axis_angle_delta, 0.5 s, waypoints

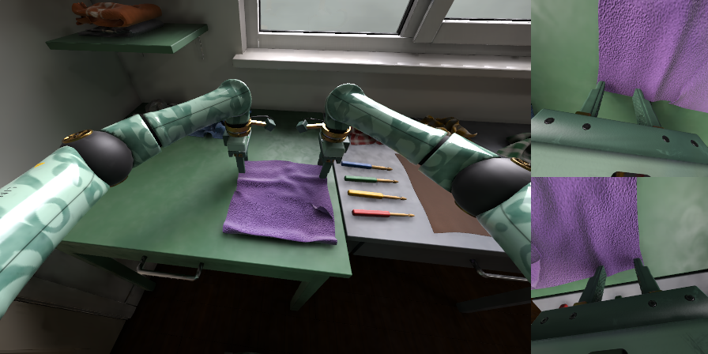R 650 -135 785, 0 1 -100, 100 -1 0, 46. L 650 114 785, -1 -1 -100, -100 0 1, 46. Base. Head 5 48. Camera 226 7 1198, 67 6 -74, 9 -100 0

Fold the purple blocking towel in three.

right position: 0.7 -0.1 -0.8; rotation: 0.65 -0.73 0.22 0.5
left position: 0.8 -0.1 -0.7; rotation: -0.48 0.72 0.50 0.5
base: 0.0 0.0 0.0
